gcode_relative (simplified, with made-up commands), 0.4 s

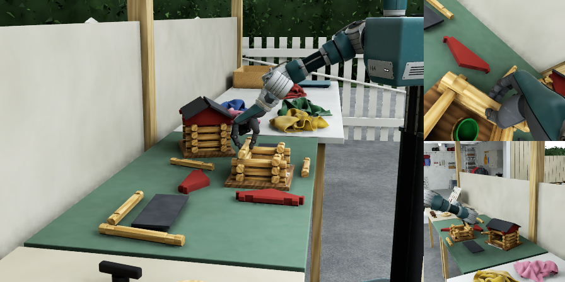R 564 -41 107, -1 1 -100, 87 -50 -1, 17, tips 15 30 124, 24 62 125, 6 62 125, -10 42 56, -22 42 51. Base. Camera 1197 1531 524, -30 -92 -23, -95 31 -1

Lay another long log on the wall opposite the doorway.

G91 G1 X3.3 Y1.4 Z-6.2 A-1.1 B-0.2 C-1.4 S2.1
M100 (thumb) 1.1 0.1 0.3
